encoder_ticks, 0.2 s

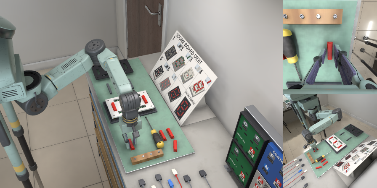R joints -24 105 86 114 75 88 1, 594 -248 40, 0 0 -100, -100 1 0, 24. Torso joints 618. Base. Camera 333 -1082 1115, 26 69 -67, 94 -34 0
1770,3240,3026,3343,2901,3047,2059,24,618,0,0,2048

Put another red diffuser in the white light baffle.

1771,3240,3026,3343,2901,3047,2059,8,618,0,0,2048
